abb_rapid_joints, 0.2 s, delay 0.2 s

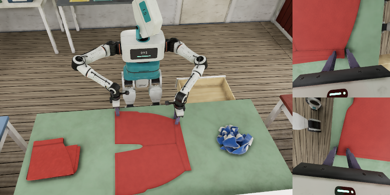R joints 105 48 -119 110 93 -70 -30, 429 -228 815, 0 0 -100, 100 -1 0, 42. L joints 99 30 -115 76 103 -72 -48, 549 200 815, 0 0 -100, -100 0 0, 41. Torso joints 303. Base. Camera 1442 -137 2125, -65 8 -75, 11 99 1
T_ROB_R: MoveAbsJ [105.2,47.8,-119.3,110.2,93.4,-69.8,-30.1], vmax, fine, tool0;
T_ROB_R: g_MoveTo 41.6;
T_ROB_L: MoveAbsJ [98.8,30.0,-114.8,76.5,102.8,-72.3,-47.5], vmax, fine, tool0;
T_ROB_L: g_MoveTo 41.4;
Set_torso [302.6];
Set_base [0.0,0.0,0.0];

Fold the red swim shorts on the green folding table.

T_ROB_R: MoveAbsJ [104.7,47.8,-119.3,109.6,93.7,-69.7,-30.8], vmax, fine, tool0;
T_ROB_L: MoveAbsJ [98.3,29.9,-114.9,76.2,102.6,-71.9,-47.5], vmax, fine, tool0;
T_ROB_L: g_MoveTo 41.5;
Set_base [0.0,-0.1,0.0];
